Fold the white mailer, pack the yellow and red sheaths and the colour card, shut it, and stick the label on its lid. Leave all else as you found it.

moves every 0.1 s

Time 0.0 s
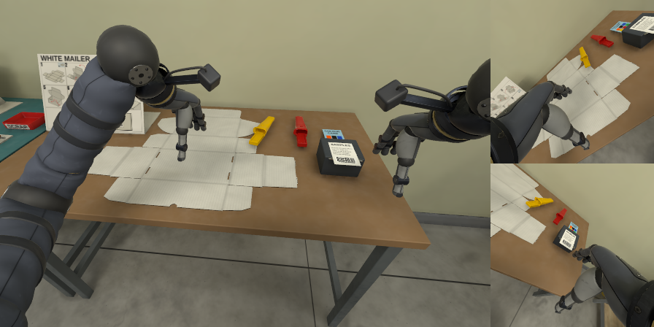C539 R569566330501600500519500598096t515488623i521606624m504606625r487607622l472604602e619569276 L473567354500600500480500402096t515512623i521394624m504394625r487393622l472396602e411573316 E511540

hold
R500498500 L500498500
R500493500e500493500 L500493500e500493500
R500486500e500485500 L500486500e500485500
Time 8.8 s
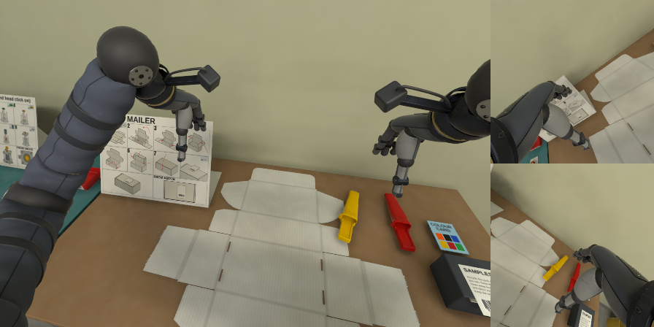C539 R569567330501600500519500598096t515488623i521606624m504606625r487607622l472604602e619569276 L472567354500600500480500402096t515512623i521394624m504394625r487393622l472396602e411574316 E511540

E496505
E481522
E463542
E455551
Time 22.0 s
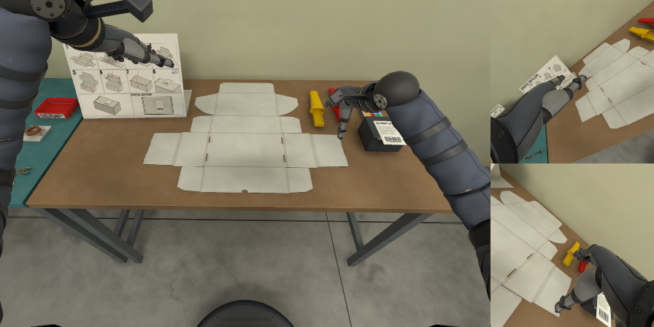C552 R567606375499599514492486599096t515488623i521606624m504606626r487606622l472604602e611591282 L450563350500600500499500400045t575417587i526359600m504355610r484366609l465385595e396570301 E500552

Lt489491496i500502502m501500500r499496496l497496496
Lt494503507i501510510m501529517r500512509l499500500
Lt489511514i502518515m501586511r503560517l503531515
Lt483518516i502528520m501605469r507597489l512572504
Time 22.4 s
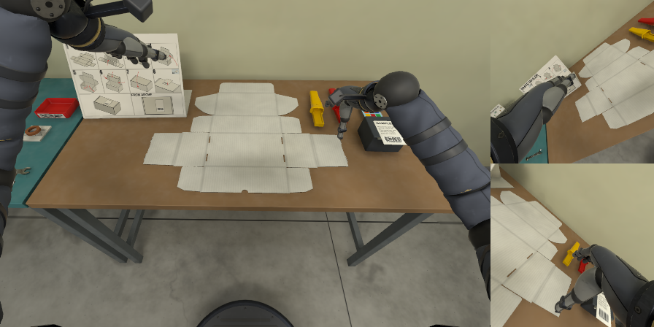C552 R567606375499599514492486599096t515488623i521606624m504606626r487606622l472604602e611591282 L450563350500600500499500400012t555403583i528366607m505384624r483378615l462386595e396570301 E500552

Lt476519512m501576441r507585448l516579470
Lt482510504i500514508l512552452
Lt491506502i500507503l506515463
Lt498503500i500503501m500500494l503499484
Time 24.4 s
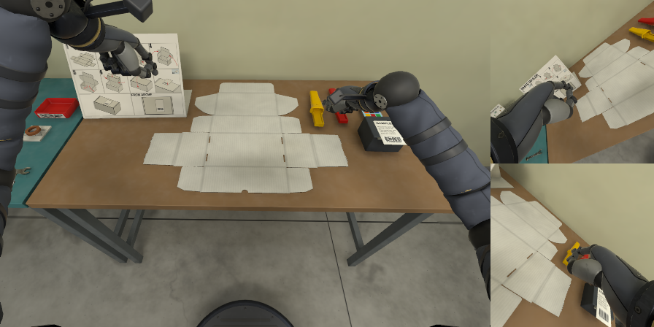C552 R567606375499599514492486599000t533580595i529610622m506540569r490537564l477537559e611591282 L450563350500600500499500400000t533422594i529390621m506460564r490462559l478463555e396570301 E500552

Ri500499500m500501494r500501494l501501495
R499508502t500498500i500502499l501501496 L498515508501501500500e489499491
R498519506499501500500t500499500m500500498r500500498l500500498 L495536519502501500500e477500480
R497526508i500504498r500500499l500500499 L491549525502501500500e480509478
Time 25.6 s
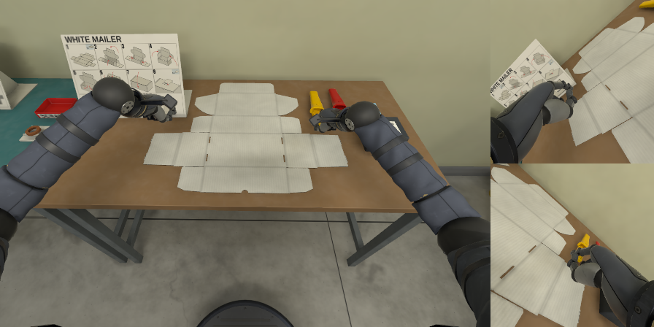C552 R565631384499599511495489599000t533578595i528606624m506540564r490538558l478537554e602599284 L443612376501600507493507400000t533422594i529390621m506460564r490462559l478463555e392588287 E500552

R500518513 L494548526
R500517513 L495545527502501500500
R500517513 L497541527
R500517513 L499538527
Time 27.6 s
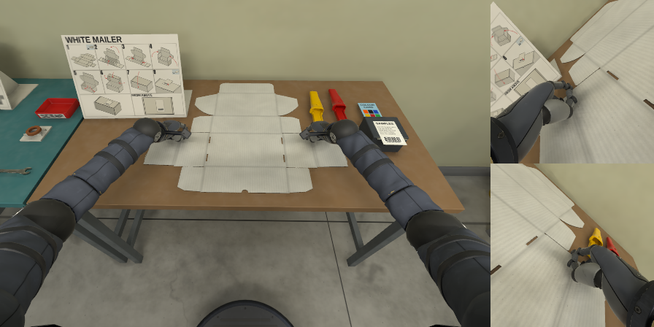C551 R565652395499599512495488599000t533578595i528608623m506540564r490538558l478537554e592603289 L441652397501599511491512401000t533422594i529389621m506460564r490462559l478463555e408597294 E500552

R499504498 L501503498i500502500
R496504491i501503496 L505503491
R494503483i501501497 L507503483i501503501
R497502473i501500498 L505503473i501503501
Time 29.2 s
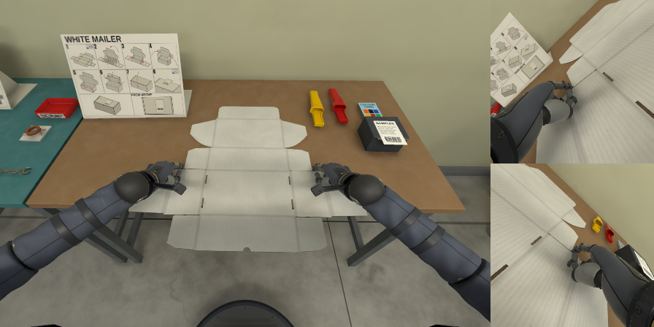C552 R564652346499599511495489599000t533578595i529611620m506540564r490538558l478537554e615606252 L444652349501599512491512401000t533422594i529388621m506460564r490462559l478463555e385601261 E500552

Ri499495503
Ri499495503
Li500507502
R501499501i500497502 L499500499
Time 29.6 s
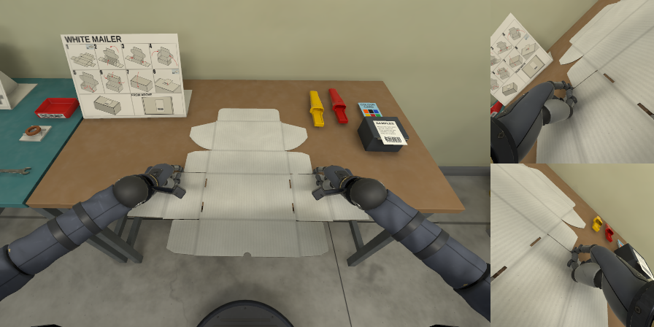C552 R564652345499599512495488599000t533578595i528609622m506540564r490538558l478537554e615606251 L444652348501599512491512401000t533422594i529390622m506460564r490462559l478463555e385601260 E500552

R503490502 L497488502
R500480503i500498501 L495476508495498497500
R486472500501498500500i500502499 L492470516487491487500i500499499
R471474495502496500500i500502498 L490472521479485478500i500495498
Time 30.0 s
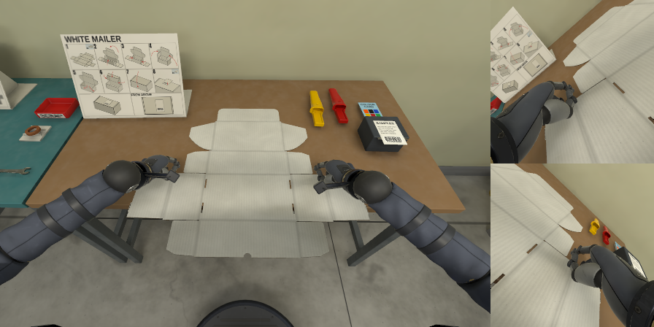C552 R562644345499599512494488599000t533578595i529607623m506540564r490538558l478537554e616604253 L442644351509600503498503400000t533422594i529396623m506460564r490462559l478463555e383597264 E500552

R458486489502495500500i500503498 L490479523475483474500i500494498
R450498485503494501500e479517506 L492484523475483473500
R447502484504493501500 L493486521475483473500
R447502483504493501500 L493487520475482474500
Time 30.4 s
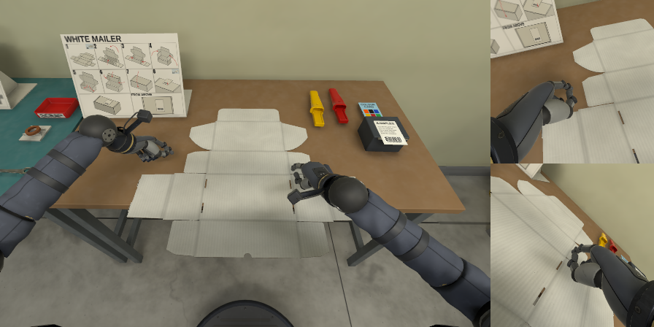C552 R542641340497599516485484597000t533578595i529610621m506540564r490538558l478537554e608611255 L440635360550583475517462409000t533422594i529391621m506460564r490462559l478463555e388595275 E500552

R447502482503494501500 L493488519475482474500
R447502483503494501500 L493489519476482474500
R447503483503494501500 L492489519476482474500
R447503483504493501500e468515502 L493490518476482474500
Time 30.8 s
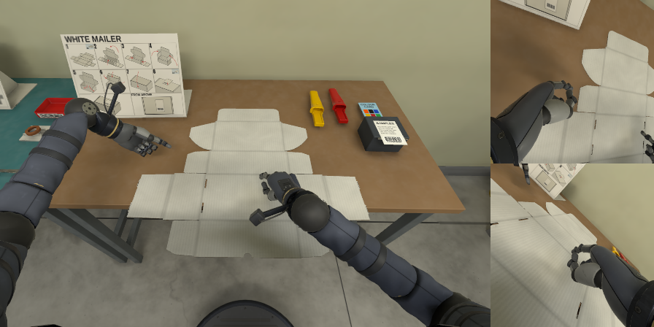C552 R518642332494598521476479595000t533578595i529610621m506540564r490538558l478537554e593621256 L438628368584544469515425436000t533422594i529391621m506460564r490462559l478463555e396594287 E500552

R448502482504493501500e468513503 L494490517475482474500
R455502485503495501500e470511501 L495491514478485477500
R475501492502497500500 L497495508488492487500
R493500497
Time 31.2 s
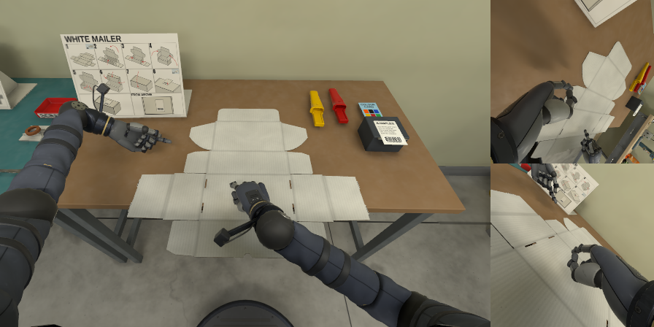C552 R500643327492597525469474591000t533578595i529610621m506540564r490538558l478537554e581625257 L437623375598506480498407463000t533422594i529391621m506460564r490462559l478463555e404590295 E500552

hold
hold
hold
hold
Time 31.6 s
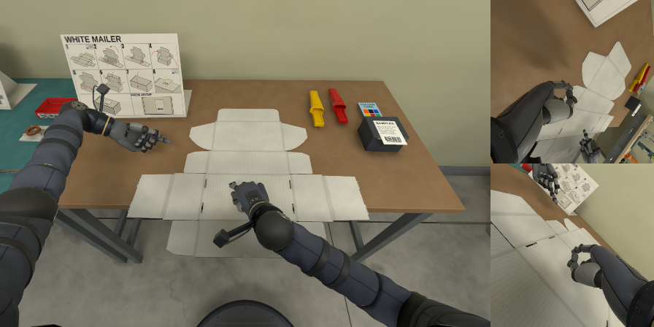C552 R500643327492596525469474591000t533578595i529610621m506540564r490538558l478537554e581625257 L437623375598506480499407463000t533422594i529391621m506460564r490462559l478463555e403590295 E500552

L499501500
hold
L500501500
R500500500
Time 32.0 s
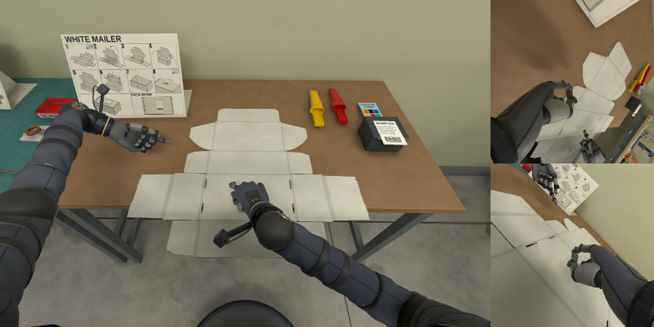C552 R500643327492597525469474591000t533578595i529610621m506540564r490538558l478537554e581625257 L437624375598506480499407463000t533422594i529391621m506460564r490462559l478463555e403590296 E500552

L500500500
hold
Rt502501500i500503499m500499502
Rt511507497i499510495m500499522r500498511l500500502
Rt519514493i499522486m499530556r499508542l499500523
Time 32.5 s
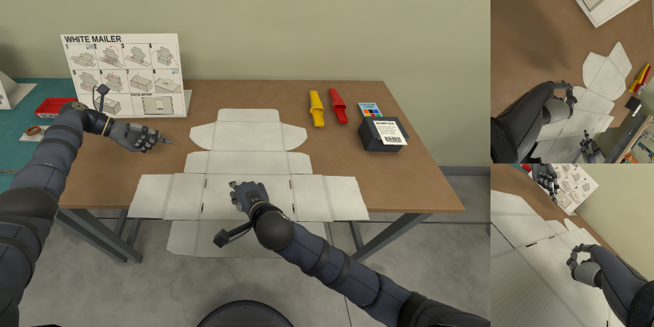C552 R500643327492597525469474591000t539581594i528616619m506537576r490536564l478537556e581625257 L437624375598506480499407463000t533422594i529391621m506460564r490462559l478463555e404590296 E500552

Rt520520486i498526482m499588553r495555561l491527548
Rt512520481m499609519r493602533l481573537
Rt502515484i499509492r494595503l482582511
Rt499508489i500505495m500534481r496555482l488557488
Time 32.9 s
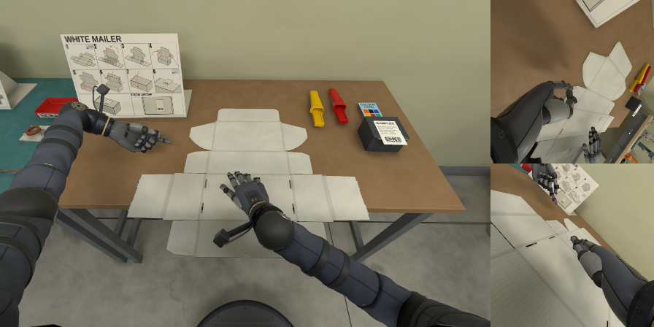C552 R500643327492597525469474591023t556603575i527639602m504644611r483632609l460609597e581625257 L437624375598506480499407463000t533422594i529391621m506460564r490462559l478463555e404590296 E500552

Rt499502497i500504495m500510491r499516489l499520488
Rt500500501i500504495m500507493r499508493l501508493
Ri500503497r499506494l501505495 Lt500503504i499500500m500500502
Ri500503497l500504496 Lt498521520i497501501m500502515r500502505l500501502
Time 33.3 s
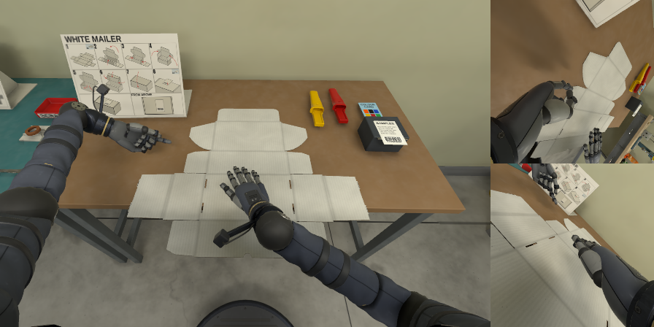C552 R500643327492597525469474591029t555604575i527643598m504653602r482644599l460622587e581625257 L437624375598506480499407463000t533423596i528390621m506460565r490462559l478463555e404590296 E500552

Lt493548531i495502502m499484546r499498535l502504518
Ri500502498 Lt486575527i494506504m499456558r497467560l499489545
Lt487565513i495505503m498435545r497433555l494453551
Lt488547499i497502501m499447518r498439530l493432530
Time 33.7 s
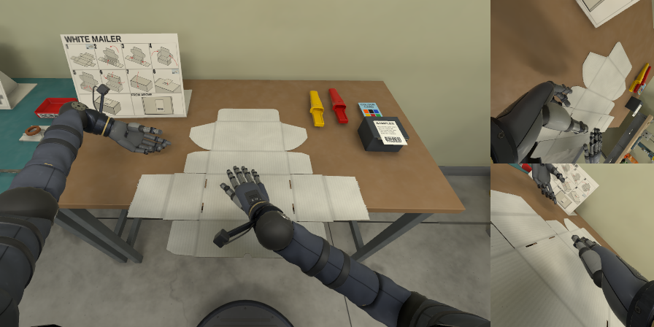C552 R500643327492597525469474591030t555604575i527645595m504653602r482645598l460623585e581625257 L437624375598506480499407463077t520496627i522395624m504412626r487421623l476440607e403590296 E500552

Lt493523495r500464505l496444505
Ri500499501 Lm500489499r500485498l499475495
Lr500490498l499491496
Lr500493499l499495498
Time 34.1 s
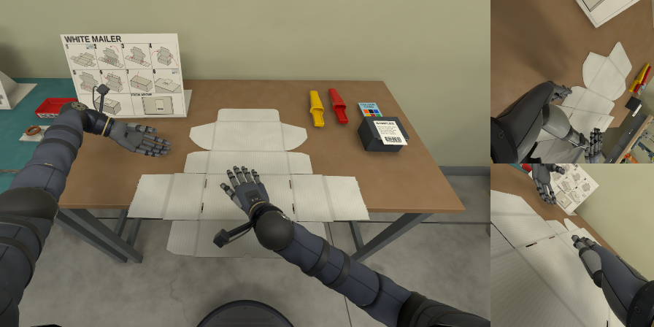C552 R500643327492597525469474591030t555604575i527644596m504653602r482645598l460623585e581625257 L437624375598506480499407463096t515511623i521395625m504394625r488395622l472398604e404590296 E500552

Ri500499501 Lt500501500
Ll500498499
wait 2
R500516502504500502500 L501501500
R499540505512501505500 L502504499
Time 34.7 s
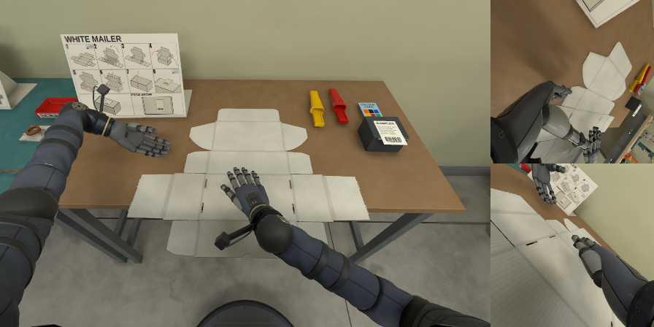C552 R500646327491596527469471591029t555604575i527643597m504653602r482645598l460623585e582625255 L437624375598506480499407463096t515512623i521395625m504394625r488393622l472396602e404590296 E500552

R499550504515500505500 L502505499
R499546502513499504500t500500499e498504473 L502505499
R499536501510499503500e494504481 L502505500
R499527501506500502500e492504486 L502507500
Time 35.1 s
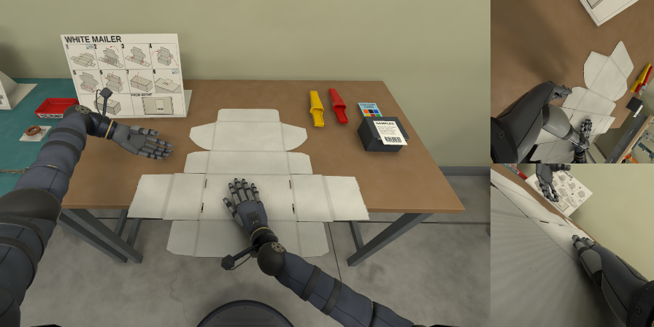C552 R499666330485588546471452583029t555604574i527643597m504653602r482645598l460623585e581627244 L438627375598506480499407463096t515512623i521395625m504394625r488393622l472395602e404591296 E500552

R499516502506500502500 L503506499
R501510503508500500500t499500500l500500499 L504505499
R501509504509500499500t500500501 L505506501
R502509504510500499500 L505507502
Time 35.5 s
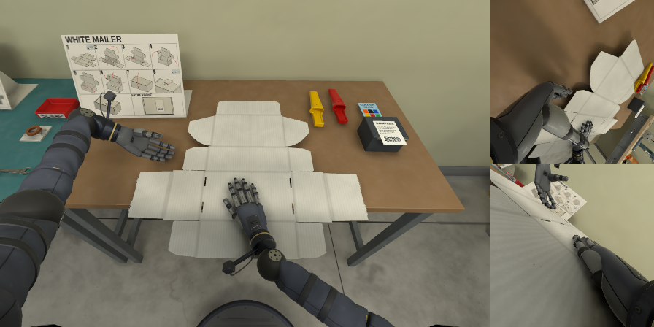C551 R498666332483582555472442577029t554605574i527644596m504654601r482646596l460623584e578629240 L439629375598506480499407463096t515512623i521395625m504394625r488393622l472395602e405592296 E500552

R502508505510501498500t500500501l500499501 L504507501
R502508506510501498500t501499501m501499502r501498502l500501500 L504506501
R502508505508500499500 L516504501
Rm501498503l500499502 L534502501
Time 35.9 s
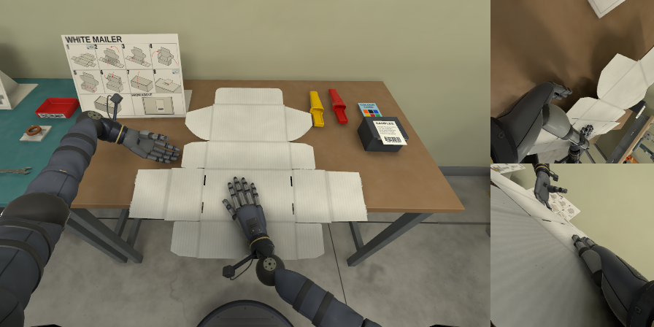C551 R498666334483572567472431567030t555604574i526644596m504655601r482646596l460625583e575629237 L445631374598507480499407463096t515512623i521395625m504394625r488393622l472395602e407594296 E500552

Rr502497503l500499501 L545501501
Ri501498502m501497503l500497503 L547500501
Rm501497503r501497504 L546500501500499500500
R502508502r501497504l500499501 L546500501
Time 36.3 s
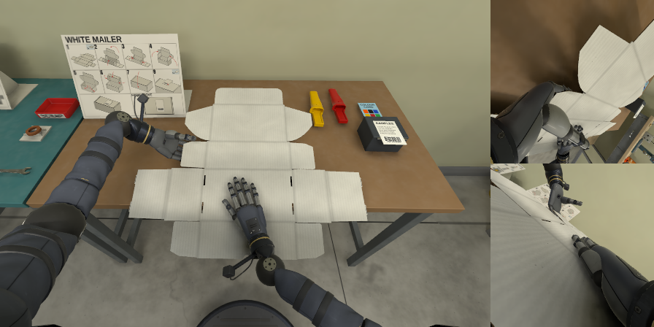C551 R498666334483572567472431567030t555604574i527643597m504654602r482645597l460623585e575629237 L466631374598507481499407463096t515512623i521395624m504394625r488393622l472395602e412600293 E500552

R503508500494501499500m501498501l500499501 L533499500501501499500
R503508496485501499500m501498502e503499501 L514497500504503498500e502501500
R502506495480500497500e509498512 L504497499506504498500
R502504495478499496500m501497503e512496522 L500498500507504497500
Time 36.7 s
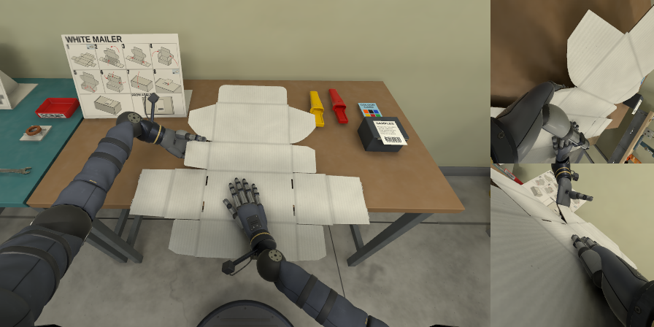C552 R499666331485584552473446580031t556603575i527644596m504655600r482646596l460624584e577629238 L471630373597506477496410457096t515512623i521392623m504394625r488393622l472395602e414602293 E500552

R502501494476499495500m501497504e511495528 L499498500507505496500
R502500493475499493500r501495506e507495533 L499497499507505497500
R501500492474499492500t500501499i500497504m500497504l500498502e502495534 L498497499507504497500i501505502
R501501492474499491500m501494507e496495534 L498497499507504497500i501506502m500501500
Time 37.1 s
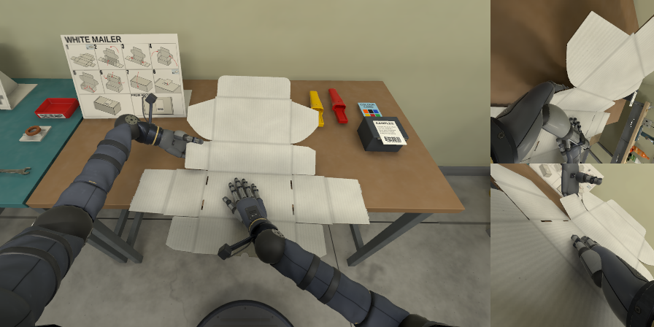C552 R500663328491596525470473592033t557604575i527646594m504658597r482648594l460622586e580627248 L470630372596504471488415449096t515512623i520391623m504392625r488393622l472395602e414602293 E500552

R501503493479499492500r501493508l500499501 L499497500506503498500
R501506495486498495500t501500500i501495506l500501500 Li502506502
Rr502492509l500501499 Li502505502
Ri501494507m502489512
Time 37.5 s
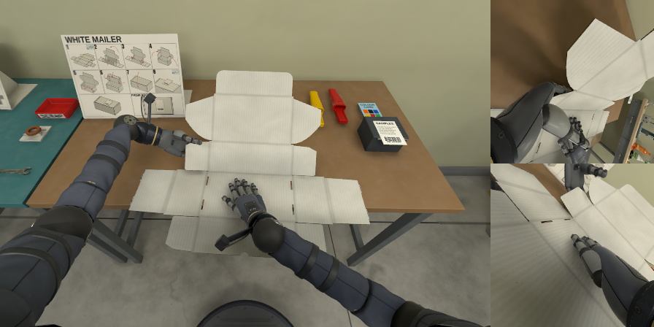C552 R500661327495598517469482593033t557604574i526646594m503658596r481647594l460623586e579627253 L470629372595504470486417446096t515512623i520395625m504394625r488393622l472395602e414602293 E500552

Rt498500500i501493508m502491511r502491510
Rm502488513r503491510l500499501 L501497498505506498500i502503501
Ri502493508m503488513r503490511l500502497 L502491495513513495500i502503501
Ri502492508m503489512 L502488490519516494500
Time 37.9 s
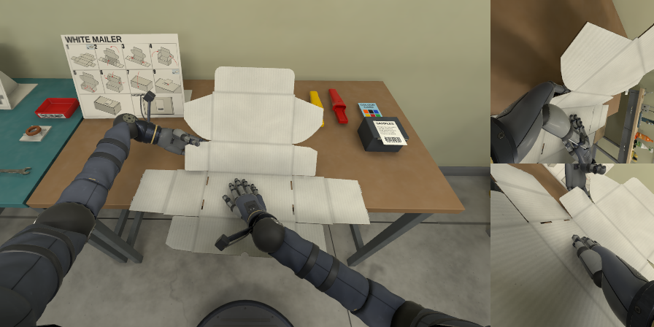C552 R500661327495598517469482593032t555604574i526645595m503656598r482646596l461620589e579627253 L470627371592504462478423440096t515512623i521394624m504393625r488393622l472395602e416601294 E500552

Ri502492508r503490510 L499491483523515495500
Rm503490512r503490510 L496494478524514496500i502503501
Rm503489512 L495496476524513496500i502502501
Ri501493508m503488513 L496499477525512497500i502501500
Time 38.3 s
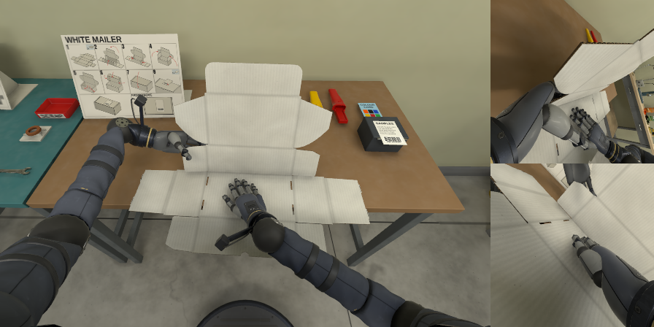C552 R500661327494598518469481593031t555604574i527643596m504656599r482645597l461620588e579627254 L468625360582517445458453422096t515512623i522396625m504393625r488393622l472395602e413605289 E500552

L497504479525509499500i501501500
Rm503487514 L500509483525503500500
Rm502486514 L503513488525497500500i500503501
L505517493525493500500
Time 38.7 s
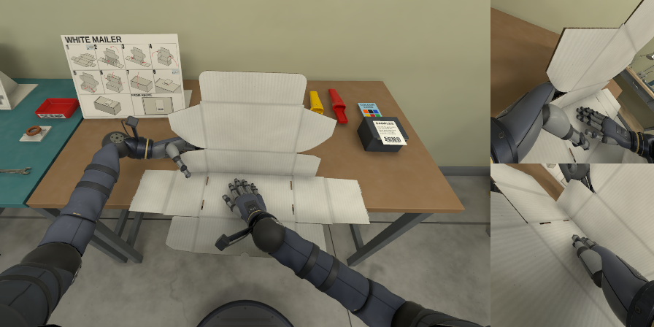C551 R500660327494598518469481593030t555604574i527643597m504655600r482645597l461621588e579627254 L468629355581537455457487411096t515512623i523393624m504393625r488393622l472395602e410612278 E500552

Rm503485514 L507519497524490500500i499503501
Ri501494506l499502497 L508519498524488500500
Rm503485514 L508519499524488500500i499502501
Ri500494506m503485515 L509520499524488500500
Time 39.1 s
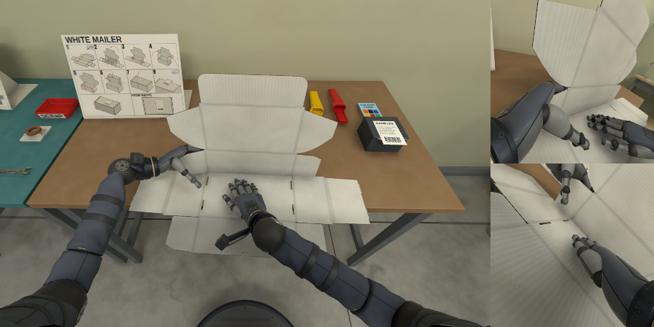C551 R500660328494598518469481593030t555604574i527643598m504655600r482644598l461620588e579627254 L472636355587548486473522406096t515512623i522394624m504394625r488393622l472395602e414621263 E500552

L509521499523488500500i499502501
L507523498518490501500
Ri500494505m503484515 L504525499511493501500
Rm503484516 L501524500505497500500i500501500
